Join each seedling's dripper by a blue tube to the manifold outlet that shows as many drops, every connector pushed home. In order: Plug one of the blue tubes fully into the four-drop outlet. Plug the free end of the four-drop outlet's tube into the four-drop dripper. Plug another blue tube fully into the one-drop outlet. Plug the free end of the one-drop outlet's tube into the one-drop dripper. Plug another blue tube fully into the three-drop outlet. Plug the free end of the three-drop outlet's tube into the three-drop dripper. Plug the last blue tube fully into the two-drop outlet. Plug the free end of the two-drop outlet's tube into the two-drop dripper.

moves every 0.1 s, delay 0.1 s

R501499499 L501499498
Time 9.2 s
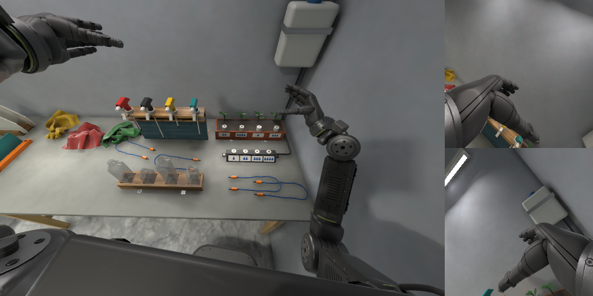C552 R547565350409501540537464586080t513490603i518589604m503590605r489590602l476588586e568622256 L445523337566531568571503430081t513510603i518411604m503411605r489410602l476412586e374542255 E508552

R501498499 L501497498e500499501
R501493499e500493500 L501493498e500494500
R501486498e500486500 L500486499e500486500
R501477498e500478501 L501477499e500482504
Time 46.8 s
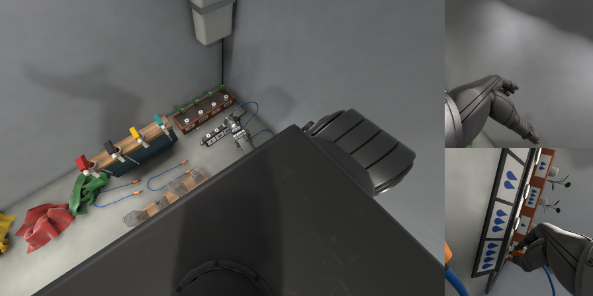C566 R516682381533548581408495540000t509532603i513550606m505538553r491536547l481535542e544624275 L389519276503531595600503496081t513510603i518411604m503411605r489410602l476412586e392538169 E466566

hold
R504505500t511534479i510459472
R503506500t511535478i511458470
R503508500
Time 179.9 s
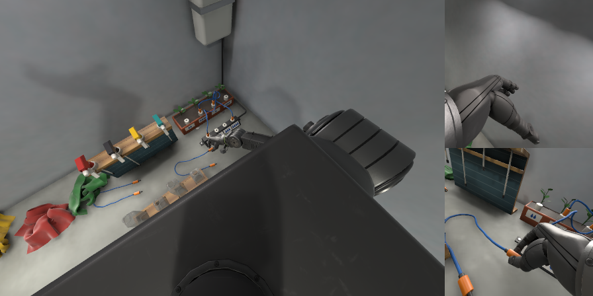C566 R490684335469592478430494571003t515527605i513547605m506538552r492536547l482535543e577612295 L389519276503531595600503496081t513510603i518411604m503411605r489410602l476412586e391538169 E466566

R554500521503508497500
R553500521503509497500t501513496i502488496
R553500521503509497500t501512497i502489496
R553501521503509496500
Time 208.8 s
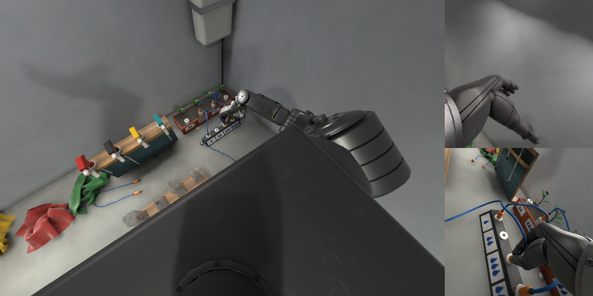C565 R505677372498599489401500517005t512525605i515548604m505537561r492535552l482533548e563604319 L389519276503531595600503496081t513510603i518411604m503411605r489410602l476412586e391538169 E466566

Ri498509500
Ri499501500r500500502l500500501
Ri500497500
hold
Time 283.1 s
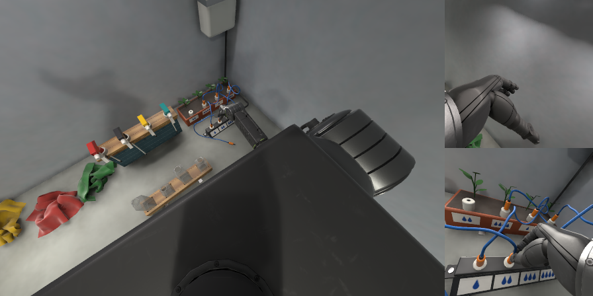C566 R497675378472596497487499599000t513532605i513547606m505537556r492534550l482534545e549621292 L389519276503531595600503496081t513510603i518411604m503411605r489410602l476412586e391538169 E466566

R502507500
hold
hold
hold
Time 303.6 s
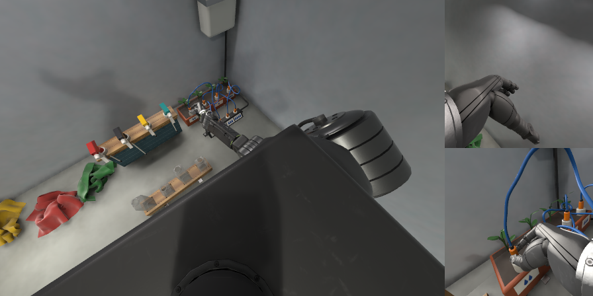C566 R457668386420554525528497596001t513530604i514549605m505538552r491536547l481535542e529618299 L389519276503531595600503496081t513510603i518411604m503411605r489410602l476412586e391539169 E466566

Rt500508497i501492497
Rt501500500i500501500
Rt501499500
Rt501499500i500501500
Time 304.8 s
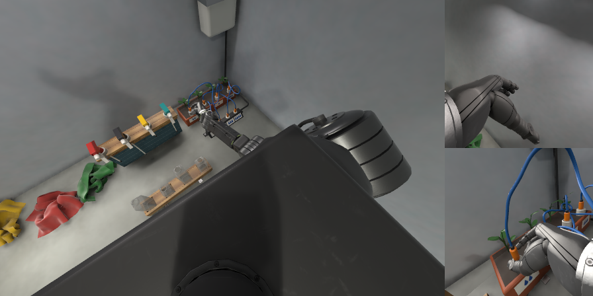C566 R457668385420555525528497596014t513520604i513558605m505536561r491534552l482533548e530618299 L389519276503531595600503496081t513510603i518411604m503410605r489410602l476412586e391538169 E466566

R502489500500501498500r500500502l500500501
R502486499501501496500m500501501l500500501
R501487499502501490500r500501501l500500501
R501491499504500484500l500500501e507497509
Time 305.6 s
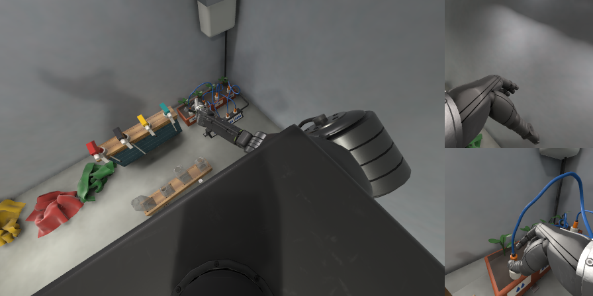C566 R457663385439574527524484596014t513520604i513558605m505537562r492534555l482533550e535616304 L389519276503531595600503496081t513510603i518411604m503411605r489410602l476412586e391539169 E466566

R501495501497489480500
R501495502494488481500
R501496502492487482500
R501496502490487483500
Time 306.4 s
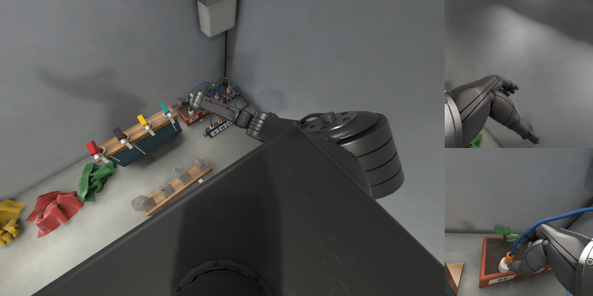C566 R458661386469595501492496600014t513520604i513558605m505537562r492534555l482533550e535606319 L389519276503531595600503496081t513510603i518411604m503410605r489410602l476412586e391538168 E466566

R501498500
hold
hold
hold
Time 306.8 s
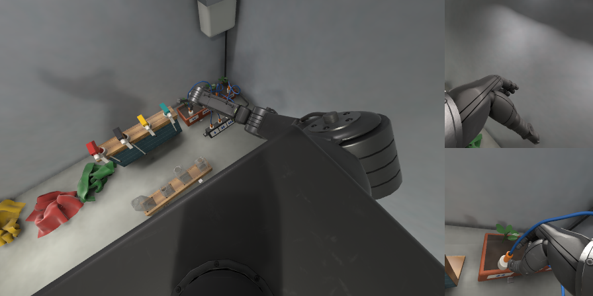C566 R458661386472596497489500599014t513520604i513558605m505537562r492534555l482533550e534605320 L389519276503531595600503496081t513510603i518411604m503411605r489410602l476412586e391538168 E466566

hold
R499500500t500504500i500496500
R497500500i501495499m500500499
R496500499t499501500i500498500m499500500
R496500499t499500500i500498500m499500500
R497500499t500504499i500495499m500500499r500500499l501500499
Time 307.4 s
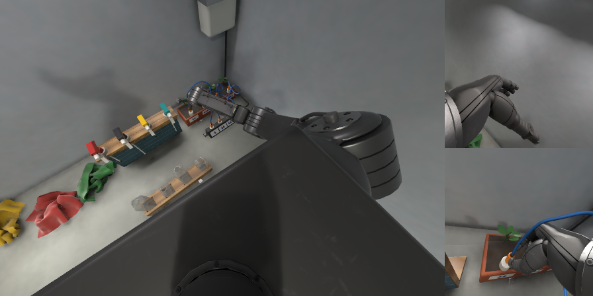C566 R457661386472596497489500599010t513523604i513555605m505537562r492534555l482533550e532605320 L389519276503531595600503496081t513510603i518411604m503411605r489410602l476412586e391539168 E466566

Rt500501500i500499500m501500500r500501500l501500500
Rt500505499i500495499m501500499r500500499l500500499
Rt500500501i500500501m500500501r500500501l500500501
Rt500502501i500497501
Rt500502501i500497501
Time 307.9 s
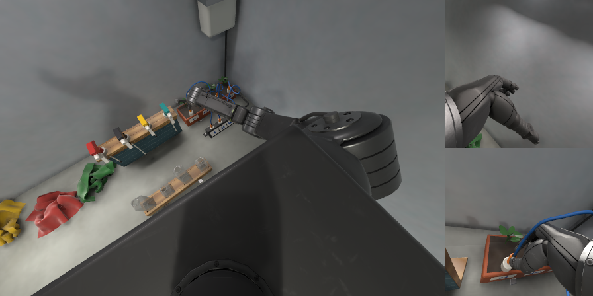C566 R456661386472596497490500599005t513526604i513551605m505537562r492534555l482533550e532604320 L389519276503531595600503496081t513510603i518411604m503411605r489410602l476412586e391538168 E466566

Rt500505500i501494500
Rt500506500i501493499
Rt500505500i501494499
Rt500502499i500497499
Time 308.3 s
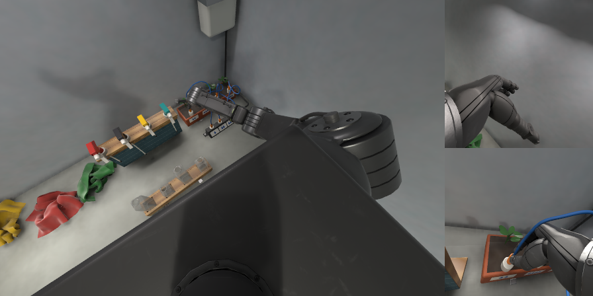C566 R456661386472596497490500599000t513530605i514546606m505537562r492534556l482533550e532604320 L389519276503531595600503496081t513510603i518411604m503411605r489410602l476412586e391538168 E466566

Rt500507498i501492498m500500499r500500499l500500499
Rt500508497i501491497m500500497r500500497l500500498
hold
Rm500500497l501500498
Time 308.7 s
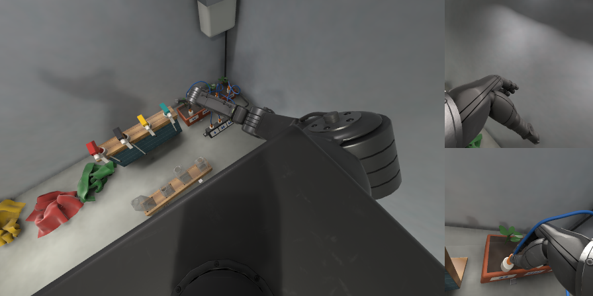C566 R456661386472596497490500599000t513530605i514545606m505537561r492534555l482533549e532604320 L389519276503531595600503496081t513510603i518411604m503411605r489410602l476412586e391538169 E466566

Rm500500497r500500498l501500498
Rr500500498
R502500500
R502502501m500500498r500501498l500500498
R503504501
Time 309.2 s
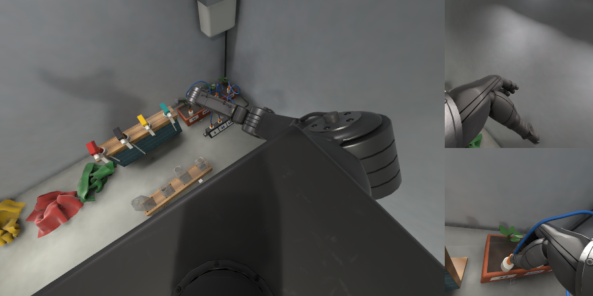C566 R456661386472596497490500599000t513530605i514545606m505537557r492534551l483533546e532604320 L389519276503531595600503496081t513510603i518411604m503411605r489410602l476412586e391539169 E466566

R502506501
R502507500
hold
hold
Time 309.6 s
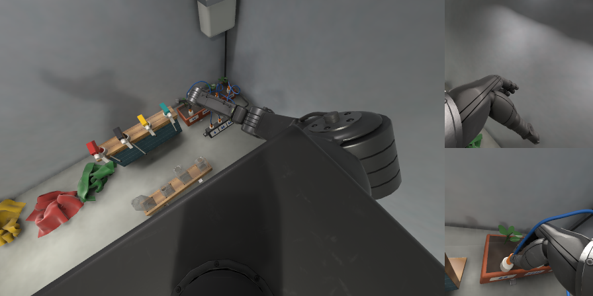C566 R456662387472596498490499599000t513530604i514545606m505537556r492534550l482533545e531604321 L389519276503531595600503496081t513510603i518411604m503411605r489410602l476412586e391539169 E466566

hold
hold
hold
R502505498t501510498i502490497l500501500
R502507497t501514496i503485495r500501499
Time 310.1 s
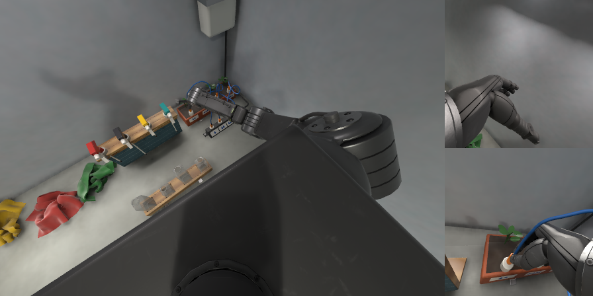C566 R456662387472596498490499599000t513530604i514545606m505537556r492534550l482533545e531604321 L389519276503531595600503496081t513510603i518411604m503411605r489410602l476412586e391539169 E466566

R501510497t501515495i503484494m500501498r500501498l500501499
R501512498t501516495i501483493
R502514498l500501498
R503516499499500499500m500500499r499501499
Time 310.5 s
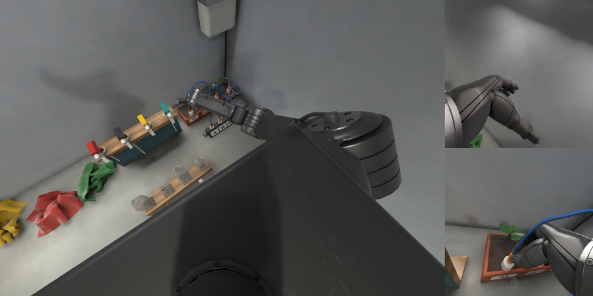C565 R456663387472596498489499599000t512530605i514545606m505538554r492535548l482534544e530605321 L389519276503531595600503496081t513510603i518411604m503411605r489410602l476412586e391539170 E466566

hold
R503515500
hold
hold
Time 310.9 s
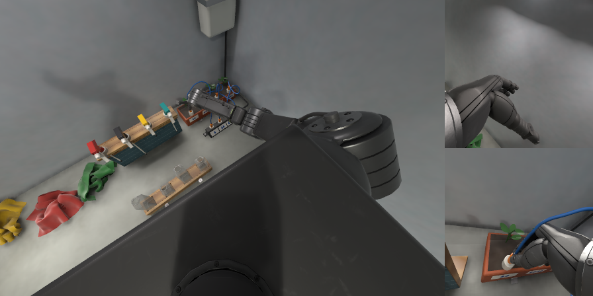C565 R456664387472596498489499599000t512530605i514544606m505538553r491536548l482535543e530605321 L389519276503531595600503496081t513510603i518411604m503411605r489410602l476412586e391539170 E466566

Rt501511496i502489496
Rm500500501r500499501l500499501
hold
Rt501511497i502489496m500500503r500499502l501499502
R502509498
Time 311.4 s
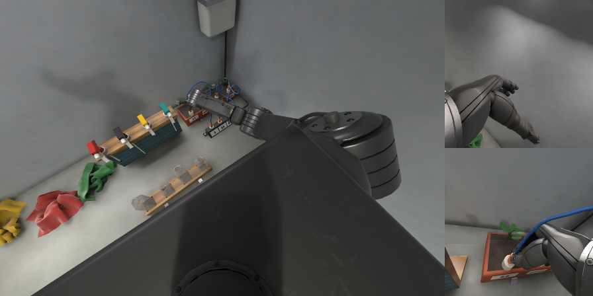C565 R456664387472596498489499599000t512530605i514545606m505538554r491535548l481534544e530605321 L389519276503531595600503496081t513510603i518411604m503411605r489410602l476412586e391539170 E466566

R502505498
R502502498
R502499499e504498503
R502497499t501508497i501491497m500499501r500500501l500500501
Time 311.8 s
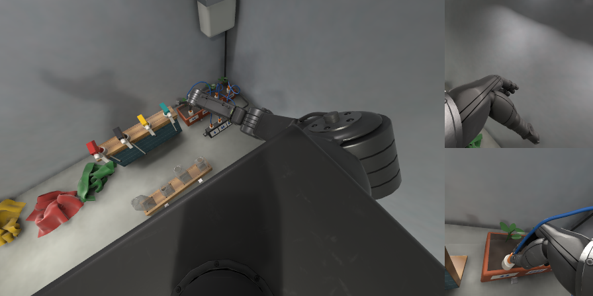C566 R456664386472596497489500599000t512530605i514545606m505538556r491535550l482534545e530605320 L389519276503531595600503496081t513510603i518411604m503411605r489410602l476412586e391539169 E466566

Rt501500499i500501499m500499503r500499502l500499503
Rt500491500i498511500m500500505r500499504
Rt500488500i498515499m500500505r500499504l500500503
Rt500489500i498514499r500500504
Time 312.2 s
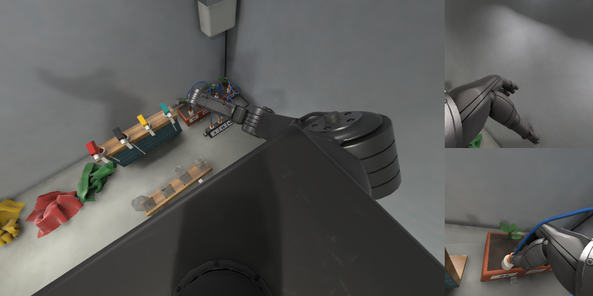C566 R456663385473596497490500599001t513528605i514548606m505537559r491534552l482533547e532604320 L389519276503531595600503496081t513510603i518411604m503411605r489410602l476412586e391539168 E466566

Ri499507499r500500502
Rt500498500i500502500l501500501
hold
hold
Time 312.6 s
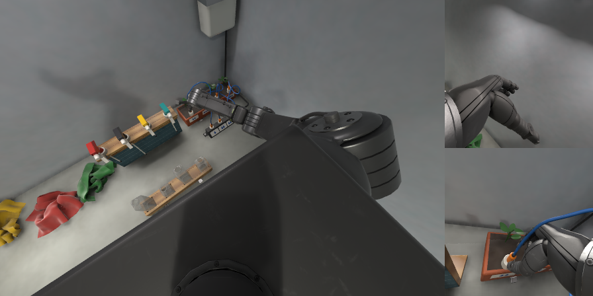C566 R456663385473596497489500599018t512517605i512561605m505537562r491534555l482533549e532604321 L389519276503531595600503496081t513510603i518411604m503411605r489410602l476412586e391539169 E466566

hold
R503498499
R506496500
R513492499501501501500
R520488496501502502500
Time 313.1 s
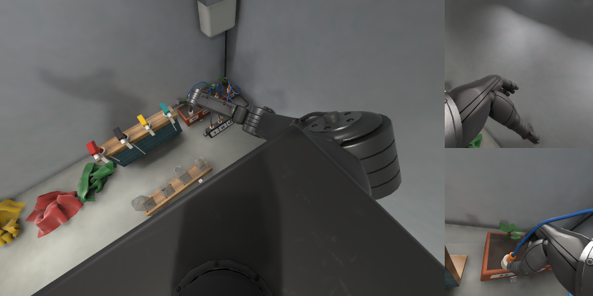C566 R457663385473596497489500599018t512518605i513561605m505537562r491534555l482533549e532604321 L389519276503531595600503496081t513510603i518411604m503411605r489410602l476412586e391539169 E466566

R526484487504504503500
R531484475507506505500
R533485465510506507500
R533488458511505507500
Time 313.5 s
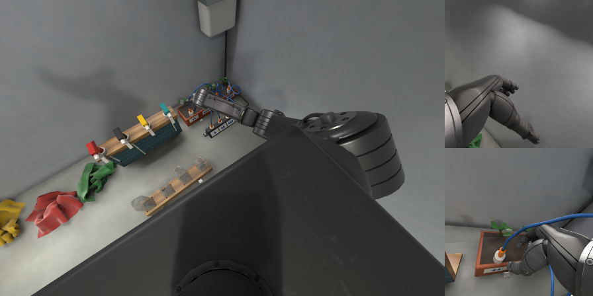C566 R464658382470595502493496600018t512518605i513561605m505537562r491534555l482533549e543607318 L390519276503531595600503496081t513510603i518411604m503411605r489410602l476412586e391539168 E466566

R533490456511502506500
R533494456511500504500e547507470
R533496456510497502500e546501473
R533498456508495499500e544497476
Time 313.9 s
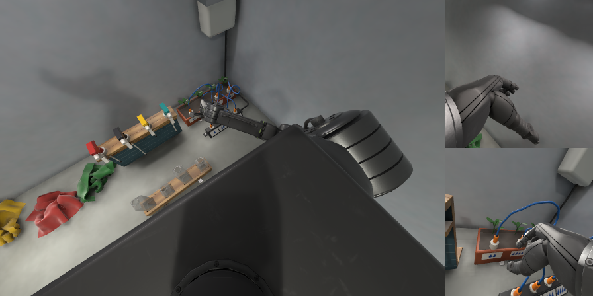C566 R476654367463592516498481598018t512518605i513561605m505537562r491534555l482533549e564612306 L389519276503531595600503496081t513510603i518411604m503411605r489410602l476412586e391539169 E466566

R533499457506494496500e542493479
R534500458504493494500e540489483
R532500462502493492500e536486489
R529500466499493490500
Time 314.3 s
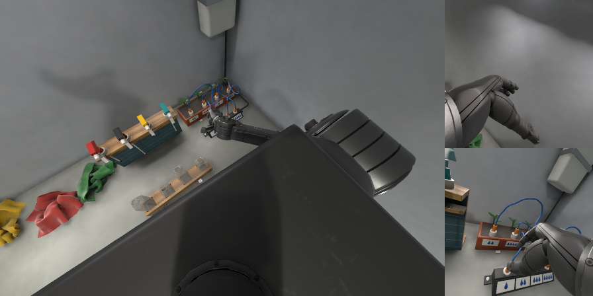C566 R487654354466592521490475596018t512518605i513561605m505537562r491534555l482533549e578609299 L389519276503531595600503496081t513510603i518411604m503411605r489410602l476412586e391539169 E466566

R524500474498494491500
R517500482498496492500
R511500489499497495500
hold
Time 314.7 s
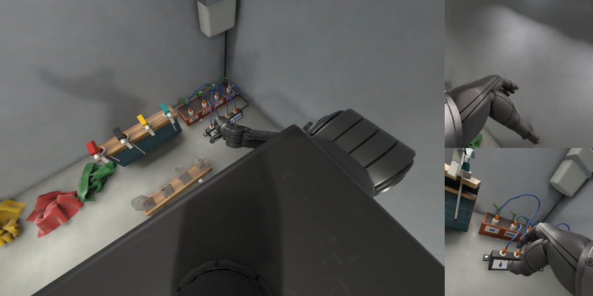C566 R494654346473595518482477596018t512518605i513561605m505537562r491534555l482533550e583605299 L389519276503531595600503496081t513510603i518411604m503411605r489410602l476412586e391539169 E466566

hold
hold
hold
hold
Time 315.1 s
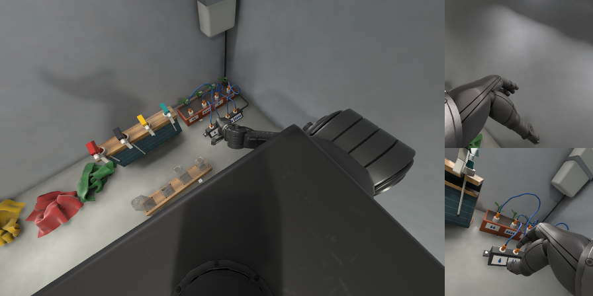C566 R495654344475595517480478596018t512518605i513561605m505537562r491534555l482533550e584605299 L389519276503531595600503496081t513510603i518411604m503411605r489410602l476412586e391539169 E466566

hold
hold
hold
hold
